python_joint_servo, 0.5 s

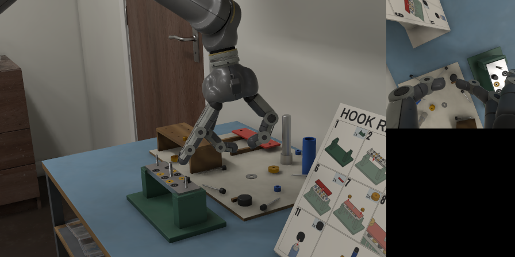R joints -19 56 -61 97 35 58 136, 605 -283 152, 6 -23 -97, -86 47 -16, 20, tips 0 -23 158, 30 125 157, 0 20 160, -30 123 158. Torso joints 774. Base. Camera -24 -1138 540, 49 82 -31, 85 -53 -5
arm.servo_j([-0.334, 0.971, -1.072, 1.700, 0.610, 1.006, 2.381])
arm.gripper.move(0.020)
arm.move_thumb(0.000, -0.023, 0.158)
arm.move_index(0.030, 0.125, 0.157)
arm.move_middle(0.000, 0.020, 0.160)
arm.move_ring(-0.030, 0.123, 0.158)
torso.move(0.774)
base.move(0.000, 0.000, 0.000)

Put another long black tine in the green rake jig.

arm.servo_j([0.004, 1.167, -0.964, 1.209, 0.442, 1.590, 2.556])
arm.move_ring(-0.030, 0.125, 0.157)
